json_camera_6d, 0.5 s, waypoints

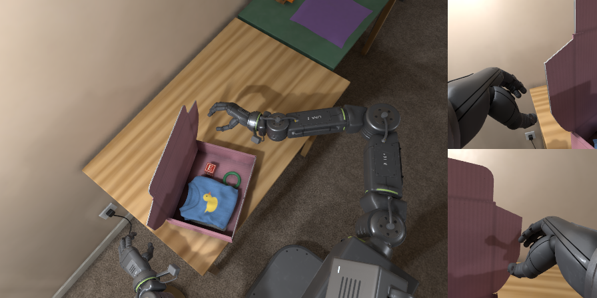R -28 -90 1029, -81 31 51, -46 -86 -21, 40, tips 12 13 104, 17 65 105, 3 65 105, -11 66 102, -24 68 92. L -229 256 890, 0 -28 96, 84 53 16, 39, tips 13 -14 104, 18 -65 105, 3 -66 105, -11 -66 102, -24 -68 92. Base. Camera 1116, -4 -40 -92
{"right": {"position": [-0.028, -0.090, 1.029], "rotation": [-0.371, 0.401, -0.837, -0.463, -0.862, -0.208], "gripper": 0.040, "thumb": [0.012, 0.013, 0.104], "index": [0.017, 0.065, 0.105], "middle": [0.003, 0.065, 0.105], "ring": [-0.011, 0.066, 0.102], "little": [-0.024, 0.068, 0.092]}, "left": {"position": [-0.229, 0.256, 0.890], "rotation": [0.550, -0.802, -0.232, 0.835, 0.527, 0.157], "gripper": 0.039, "thumb": [0.013, -0.014, 0.104], "index": [0.018, -0.065, 0.105], "middle": [0.003, -0.066, 0.105], "ring": [-0.011, -0.066, 0.102], "little": [-0.024, -0.068, 0.092]}, "base": [0.000, 0.000, 0.000]}

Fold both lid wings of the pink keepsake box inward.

{"right": {"position": [-0.036, -0.116, 1.045], "rotation": [-0.344, 0.126, -0.930, -0.351, -0.936, 0.004], "gripper": 0.039, "thumb": [0.012, 0.012, 0.104], "index": [0.017, 0.065, 0.105], "middle": [0.003, 0.065, 0.105], "ring": [-0.011, 0.066, 0.102], "little": [-0.024, 0.068, 0.092]}, "left": {"position": [-0.224, 0.253, 0.890], "rotation": [0.269, -0.869, -0.415, 0.963, 0.229, 0.144], "gripper": 0.040, "thumb": [0.013, -0.013, 0.104], "index": [0.018, -0.066, 0.105], "middle": [0.003, -0.066, 0.105], "ring": [-0.011, -0.066, 0.102], "little": [-0.024, -0.068, 0.092]}, "base": [0.000, 0.000, 0.000]}
